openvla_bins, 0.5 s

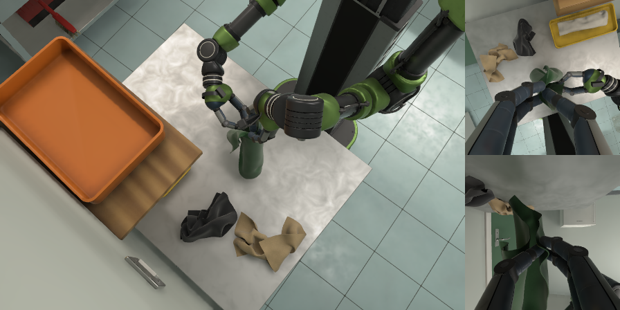R 30 -88 1231, 63 77 11, 72 -64 27, 0, tips 0 -4 146, 12 4 147, -12 5 147. L 56 -60 1018, -23 34 91, -45 -87 21, 0, tips 0 8 144, 12 -4 146, -12 -3 146. Base. Camera 2141, 0 -28 -96

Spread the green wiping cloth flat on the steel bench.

101 125 114 145 78 132 0 128 128 128 128 128 128 128 128 128 133 152 133 133 118 86 0 128 128 128 128 128 128 128 128 128 128 128 128
